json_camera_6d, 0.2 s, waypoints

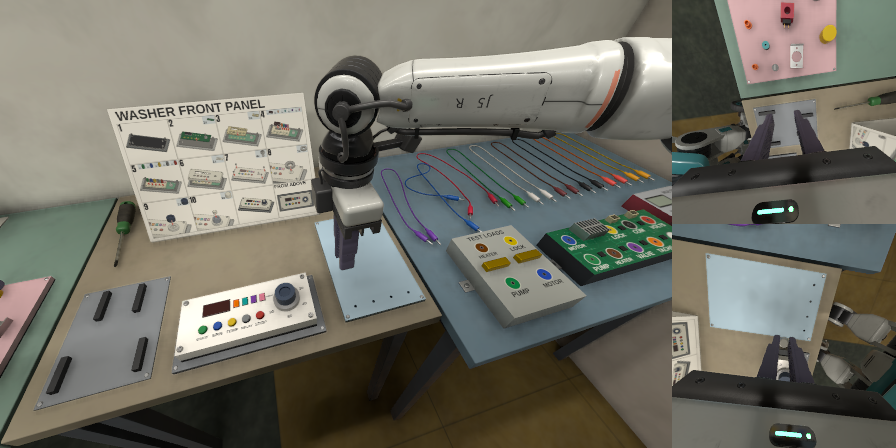R 14 55 446, 0 71 71, 27 68 -68, 16. L -458 96 331, 0 71 71, -27 -68 68, 38. Base. Camera 448, 0 -71 -70
{"right": {"position": [0.014, 0.055, 0.446], "rotation": [0.962, -0.191, 0.195, 0.273, 0.680, -0.681], "gripper": 0.016}, "left": {"position": [-0.458, 0.096, 0.331], "rotation": [-0.962, 0.193, -0.192, -0.273, -0.680, 0.681], "gripper": 0.038}, "base": [0.000, 0.000, 0.000]}

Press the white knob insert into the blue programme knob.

{"right": {"position": [-0.031, 0.070, 0.430], "rotation": [0.962, -0.189, 0.197, 0.273, 0.680, -0.681], "gripper": 0.000}, "left": {"position": [-0.458, 0.096, 0.331], "rotation": [-0.962, 0.194, -0.192, -0.273, -0.680, 0.681], "gripper": 0.038}, "base": [0.000, 0.000, 0.000]}
